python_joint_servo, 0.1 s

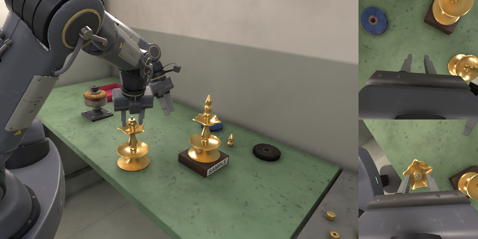R joints -9 34 32 103 -22 47 143, 398 63 160, 1 38 -93, 100 -3 0, 41. L joints -17 35 -27 91 18 43 117, 564 193 123, 27 -27 -93, -71 -71 0, 31. Torso joints 523. Base. Camera 272 -656 510, 33 84 -43, 94 -35 4
right.servo_j([-0.165, 0.602, 0.555, 1.802, -0.392, 0.816, 2.504])
right.gripper.move(0.041)
left.servo_j([-0.304, 0.602, -0.473, 1.583, 0.312, 0.749, 2.047])
left.gripper.move(0.031)
torso.move(0.523)
base.move(0.000, 0.000, 0.000)

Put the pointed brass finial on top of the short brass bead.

right.servo_j([-0.103, 0.511, 0.563, 1.819, -0.341, 0.858, 2.479])
left.servo_j([-0.303, 0.697, -0.454, 1.437, 0.338, 0.795, 2.086])
left.gripper.move(0.038)
